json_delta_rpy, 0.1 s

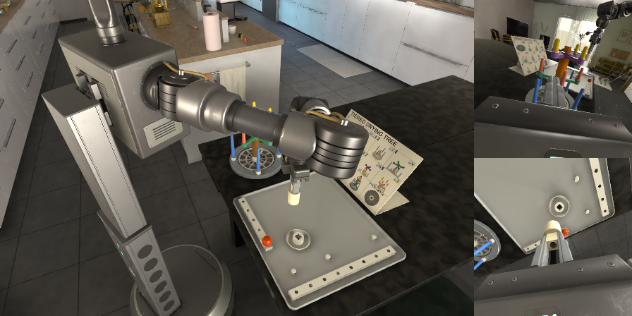R 313 -450 1059, 0 0 -100, -61 -80 0, 18. L 580 130 1029, 6 -100 0, -100 -6 0, 0. Base. Camera -272 -827 1753, 52 57 -64, 71 -70 -5

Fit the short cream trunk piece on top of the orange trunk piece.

{"right": {"position": {"x": 14.5, "y": 17.4, "z": 8.4}, "grip": 0.00}}
